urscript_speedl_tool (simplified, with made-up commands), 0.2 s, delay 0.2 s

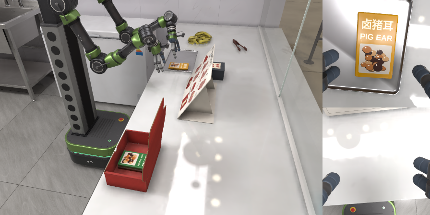R -5 703 1372, 30 95 -7, -21 0 -98, 93, tips 0 -56 145, 12 54 147, -12 54 146. L 93 747 1647, 23 97 -5, -19 0 -98, 93, tips 0 56 145, 12 -54 147, -12 -54 147. Base. Camera 1661, -1 60 80, 100 1 0

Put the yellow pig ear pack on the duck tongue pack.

right: speedl(in_tool([0.000, 0.000, 0.000, 0.00, 0.00, 0.00]), a=5)
right: rq_move(66)
right: set_thumb([0.000, 0.000, 0.000])
right: set_index([0.000, 0.000, 0.000])
right: set_middle([0.000, 0.000, 0.000])
left: speedl(in_tool([0.004, 0.001, 0.001, 0.01, -0.03, 0.01]), a=5)
left: rq_move(68)
left: set_thumb([0.000, 0.000, 0.000])
left: set_index([0.000, 0.000, 0.000])
left: set_middle([0.000, 0.000, 0.000])
set_base([0.000, 0.000, 0.00])
